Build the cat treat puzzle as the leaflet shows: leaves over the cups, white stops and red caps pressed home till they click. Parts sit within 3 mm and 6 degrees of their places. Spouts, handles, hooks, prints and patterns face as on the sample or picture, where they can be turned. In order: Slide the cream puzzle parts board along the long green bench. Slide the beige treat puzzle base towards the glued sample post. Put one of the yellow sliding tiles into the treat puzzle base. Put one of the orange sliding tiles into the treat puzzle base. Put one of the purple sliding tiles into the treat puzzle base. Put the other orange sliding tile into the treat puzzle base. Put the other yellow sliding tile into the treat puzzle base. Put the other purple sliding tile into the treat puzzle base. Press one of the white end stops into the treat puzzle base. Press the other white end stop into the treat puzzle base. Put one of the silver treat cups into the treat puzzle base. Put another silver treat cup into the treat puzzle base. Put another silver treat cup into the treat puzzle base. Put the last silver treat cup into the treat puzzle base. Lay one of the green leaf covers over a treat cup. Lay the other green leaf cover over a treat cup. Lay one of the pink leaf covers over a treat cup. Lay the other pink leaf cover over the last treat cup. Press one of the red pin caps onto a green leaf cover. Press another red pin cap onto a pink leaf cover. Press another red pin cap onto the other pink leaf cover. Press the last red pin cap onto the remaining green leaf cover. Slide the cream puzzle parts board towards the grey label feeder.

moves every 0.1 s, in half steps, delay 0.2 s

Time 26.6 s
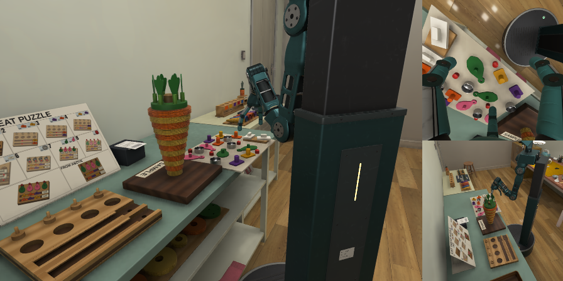C518 R543575531500600500473500404145t500419652i570541652m430540652e562561471

B508501574
B507501569
B507501564
B506501558
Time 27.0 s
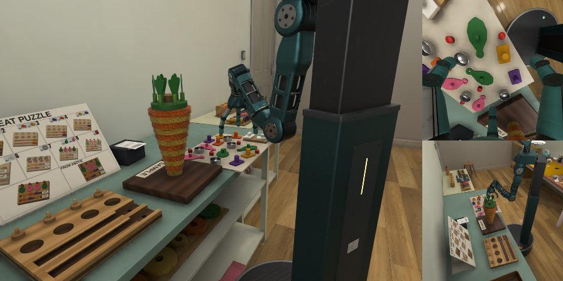C518 R523575525500600500495500400145t500419652i570541652m430540652e555561470

B505500551
B504500543
B504500536
B503500528
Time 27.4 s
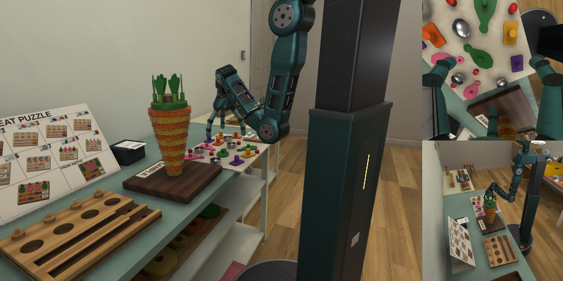C518 R510575519500600500510500400145t500419652i570541652m430540652e550561469

R502500502 B502500520
B501500511
hold
hold
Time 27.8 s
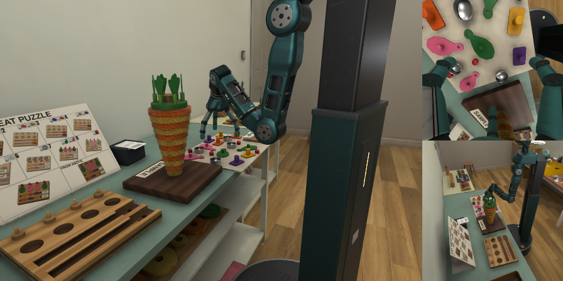C518 R505575516500600500516500401145t500419652i570541652m430540652e548561469

hold
R497502488
R494502472500498500500
R488506445500496500500
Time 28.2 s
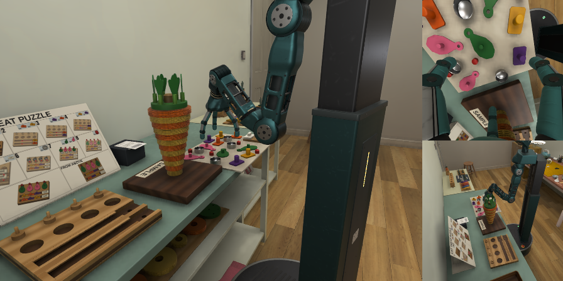C518 R505575515500600500516500401145t500419652i570541652m430540652e548561468

R483508423500492500500
R483510403500488500500
R487508393500482500500
R494510388498474500500
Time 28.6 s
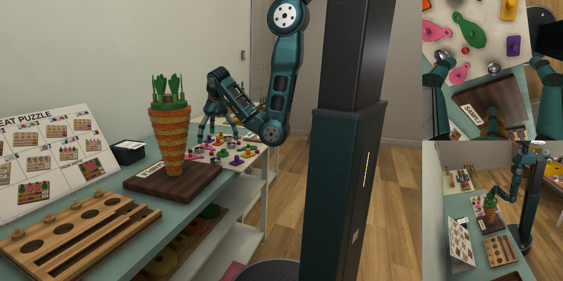C518 R502577500500600501521501402145t500419652i570541652m430540652e553561464

R501508390498468500500
R502508388498460500500
R502508388498454500500
R498508388496450498500
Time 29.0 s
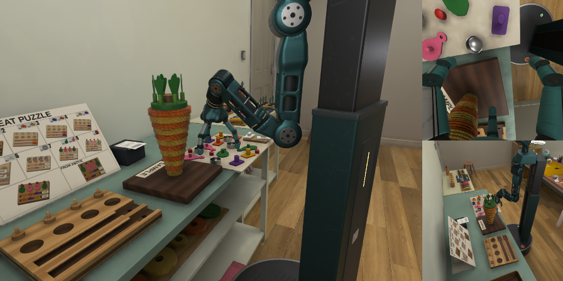C518 R501578477500600501542501409145t500419652i570541652m430540652e561562462

R492506388496448498500
R480506389498450500500
R469506392498454500500
R457506397498460500500
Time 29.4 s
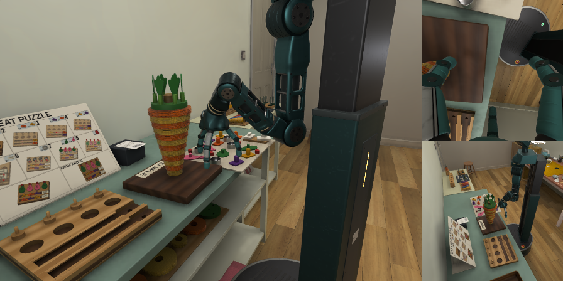C518 R500580454500600501571501430145t500419652i570541652m430540652e561562463

R445504401498466500500
R434504410498476500500
R422504415498484500500
R417502423498490500500
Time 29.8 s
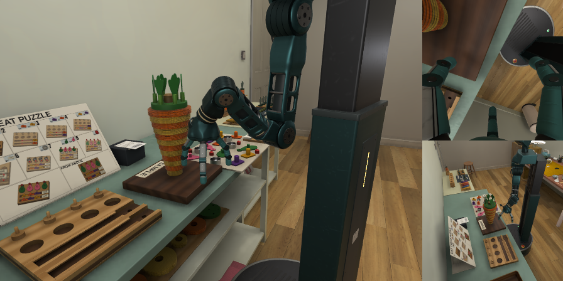C518 R489581434500600501586501449145t500419652i570541652m430540652e549561456

R413502428498494500500
R409502434
R408502438
R404502444498504502500
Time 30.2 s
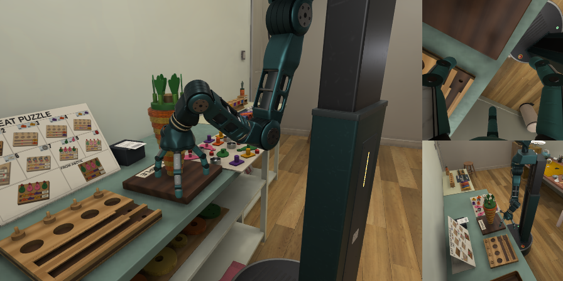C518 R471582418501600501588500453145t500419652i570541652m430540652e533556444

R400502447498506502500
R398502449498506502500
R398500451498506502500
R405500456500506502500
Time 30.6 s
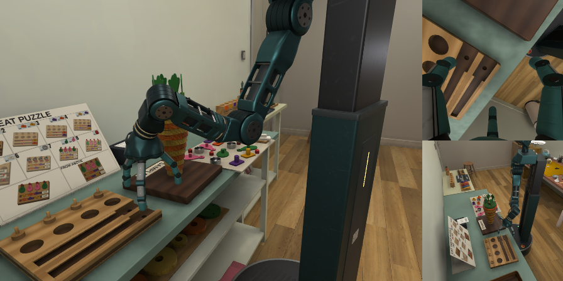C518 R451582407501600500587500451145t500419652i570540652m430540652e517547434

R415502464500506502500
R438502474498506502500
R461502485
R482502495
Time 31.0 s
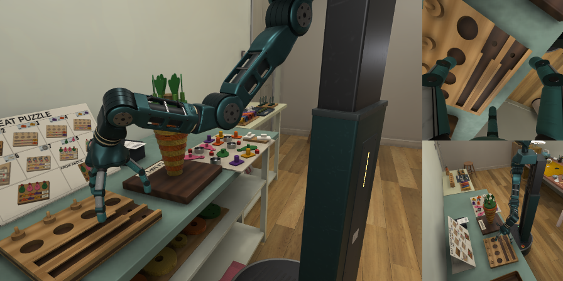C518 R434582399501600500585499447145t500419652i570540652m430540652e503533426

hold
hold
hold
R500510498
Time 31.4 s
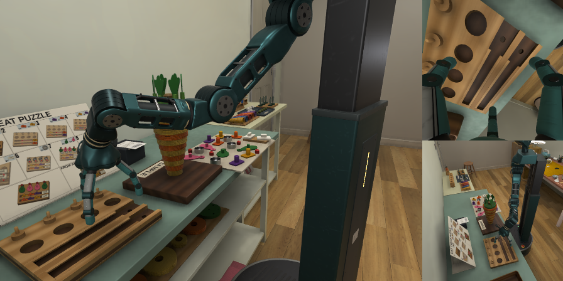C518 R432583398500600500585500447145t500419652i570540652m430540652e502530425

R500522498
R502540498
R502556498
R502558500
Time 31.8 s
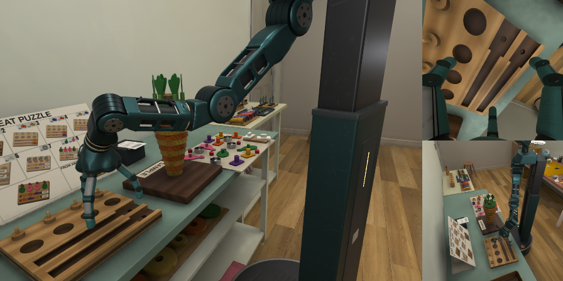C518 R432587398500600500585500447145t500419652i570540652m430540652e502531425

R500550500
R500534500
R500522500
R500510500
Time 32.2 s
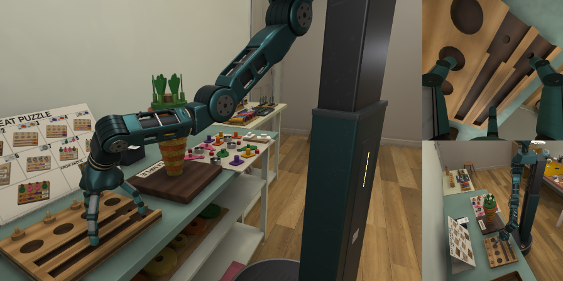C518 R432598398500600500585500447145t500419652i570540652m430540652e501530425

hold
hold
Rt500502500i497498500m503498500
Rt500508500i492495500m508495500
Rt500511500i489494500m511494500
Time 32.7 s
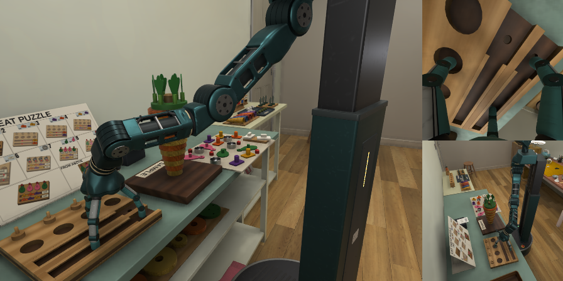C518 R432599398500600500585500447143t500420652i569540652m431540652e501529425

Rt500510500i489494500m511494500
Rt500507500i489494500m511494500
Rt500505500i489494500m501500500
Rt500493500i489494500
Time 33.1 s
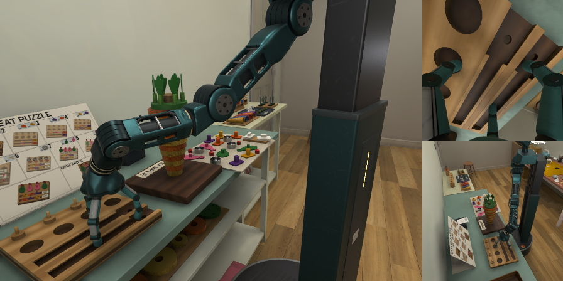C518 R432599398500600500585500447117t500431652i556532652m442533652e501529425

Ri489494500
Rt500509501i489494500m516491501
Rt500525501i476486497m530483499
Rt500533499i466480492m540477494
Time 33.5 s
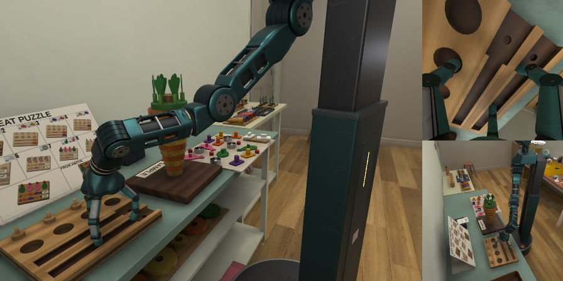C518 R432599398500600500585500447111t500428653i548528652m443533652e501530425

R498500500500502500500m535480494
Rt500532498i472484492m528484494
R506502504t500533499i477485493m519488496
R518502505i478485493m516489497
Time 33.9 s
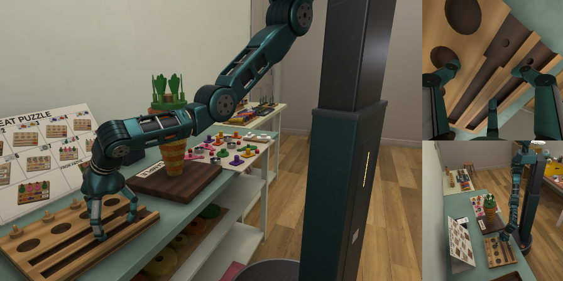C518 R432599397500600500586499448093t500428652i539523652m459524653e501530425

R537500508502500500500i480484494m515489497
R553500508i481484494m514489497
R569500511502498500500i482483494m512489497
R579500511502496500500i483482494m511488498
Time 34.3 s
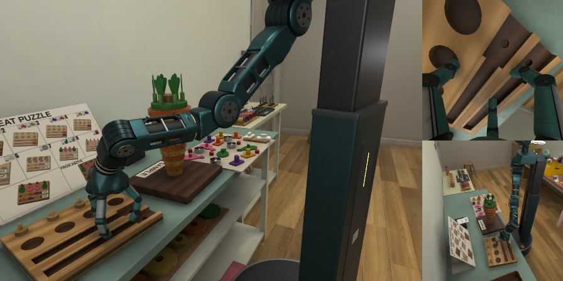C518 R438599398500600499585499448091t500427652i538522652m461522652e507537427

R575500509502496500500i484481493m510488497
R563500508502496500500i485480493m510487497
R544500505i485479493m509486497
R530500504502496500500t501535500i486478494m508487498
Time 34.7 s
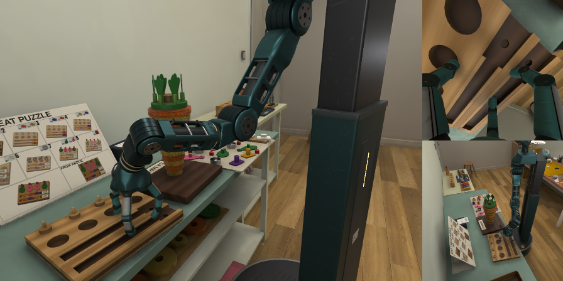C518 R452599400500600499587500450091t500427652i537522652m462522652e519547432

R516500503t501535500i487478493m507487498
Rt501535500i487477493m506487498
R504500500t501535500i488477493m505487498
Rt501535500i488476493m504487498
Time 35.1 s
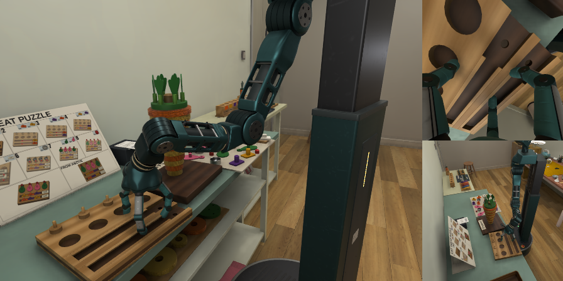C518 R455599401500600499587499451090t500427652i537522652m462522652e522549434

Rt501527502i488484496m503490499
R500498500t500509501i497494499m501497500
R500496500t500499500i501500500m500500501
R500494502t500499500m499501500
R500490502t500499500i501501500m498501500
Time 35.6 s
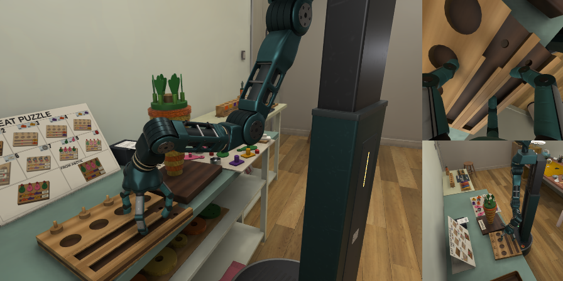C518 R456599401501600500587499451093t500425651i538522652m461522652e522549434

R500480500t500499500i502501500m498501500
R498468500t500497500i506504500m494504500
R498448500t500496500i516509500m485509500
R500434500t500494501i521512501m480512500
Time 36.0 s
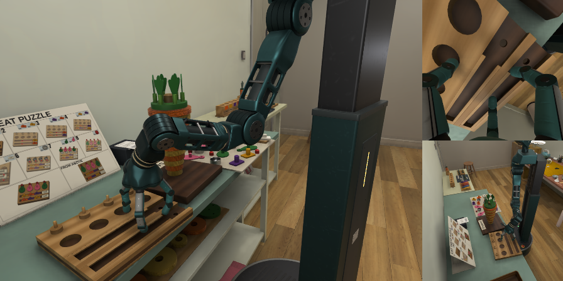C518 R456595401500600500587500452099t500422651i541524652m458524652e522549433

R500440500i521512501m479512500
R500458500t500497501i517510500m484509500
R500478500t500497500
Rt500498500
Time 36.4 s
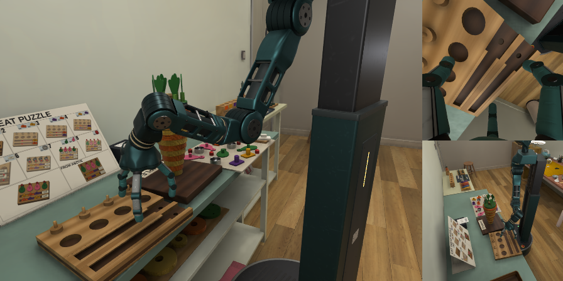C518 R456584401500600500587500452140t500416652i566538653m434538653e520547432

hold
Rt500503501
R502500502t500508501i498499500m502499500
R509500509500502500500t500513501i493496500m507496500
R521498521t500512500i490494500m510494500
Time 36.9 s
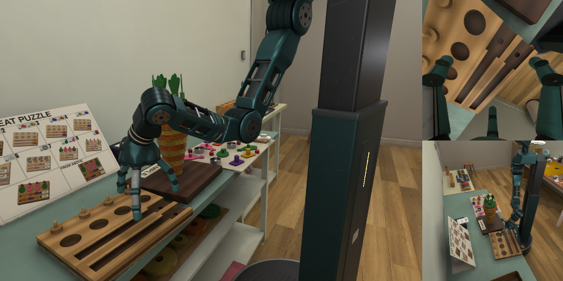C518 R456583401500600500587500452147t500416652i570540653m430540653e520547432

R541498539500504500500t500509499i491495499m509495499
R560500558500504500500t500506499i491495499m509495499
R575500571500506500500t500505500i490494500m510494500
R581500577500508500500t500506500i489494500m511494500
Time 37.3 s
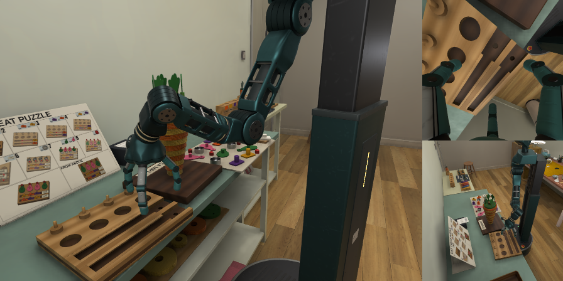C518 R462582407500600500586500450120t500431653i559534652m441534653e526552437

R585500578500510500500t500507500i489494500m511494500
R582500581500510498500t500508500i489494500m510494500
R572498579500512502500t500508500i489494500m511494500
R564498582500514504500t500509500i490494500m510494500
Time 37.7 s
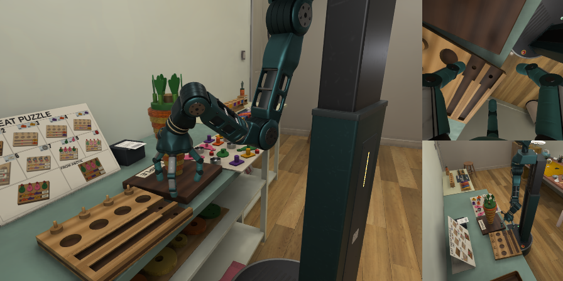C518 R478582422499600499583500445096t500438652i546527652m454527652e540559449

R558498586500518506500t500509500i490494500m510494500
R552498593500522504500t500509500i490494500m510494500
R547498599502530502500t500511500i490494500m510494500
R541500607502538500500t500512500i490494500m509495500
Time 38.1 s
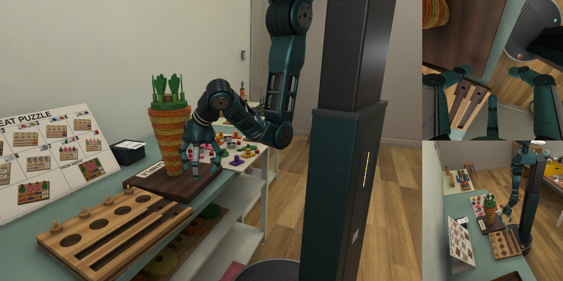C518 R491582440495600499577503436070t500449653i534520652m466520652e555562461

R534500612502546500500t500512500i496498500m504497500
R528502616502552498500t500512500i496498500m504498500
R524502617500554496500t500506500i499499500m501499500
R520504615500552494500t500506498i489494497m510494497
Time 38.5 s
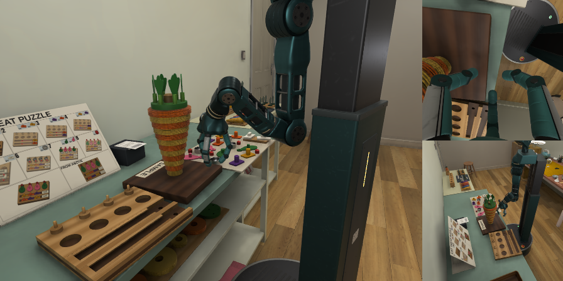C518 R500581463495600500555503417046t500464653i525514652m475514652e565561464

R514504613500550494500t500502500i499499500m501500500
R510504612500546494500t500503499i497498499m503498499
R504502614500540496500t500510497i491495495m510494495
R496500615502534498500t500502501i503502501m497502501
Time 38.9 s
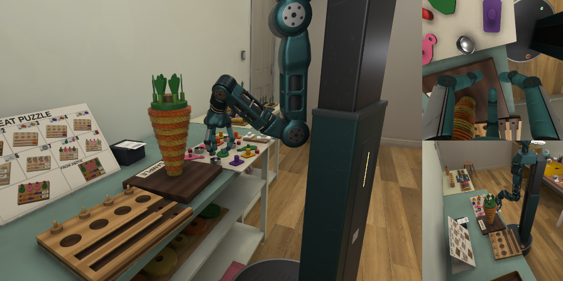C518 R504582486499600499521500402034t500471652i520511651m480512651e561561461

R492500617502528498500t500502499i498499499m502499499
R492500617502524500500t500497502i508504503m492504503
R494500617502520500500
R496498619504518500500
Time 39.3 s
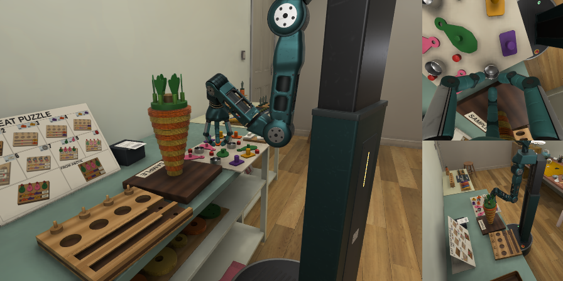C518 R504582509500600499498499400028t500475651i518510650m482510651e550561466

R496498619502516500500
R498500616502514500500
R500500616502512500500
R502500616502510500500
